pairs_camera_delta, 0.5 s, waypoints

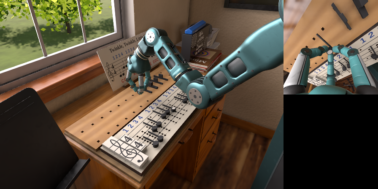R -8 -22 867, 2 84 54, 94 17 -30, 14, tips 0 -17 151, 12 7 151, -13 7 151. Base. Camera 528, -3 -85 -53

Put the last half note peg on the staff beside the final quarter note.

position x=+190 y=-40 z=+53 rotation rx=+0.0 ry=-0.7 rz=-0.3 grip=-13 thumb thumb_x=+0 thumb_y=+9 thumb_z=-4 index index_x=-12 index_y=-7 index_z=-7 middle middle_x=+13 middle_y=-7 middle_z=-7 | base forward=+0 left=+0 turn_left=+0.0
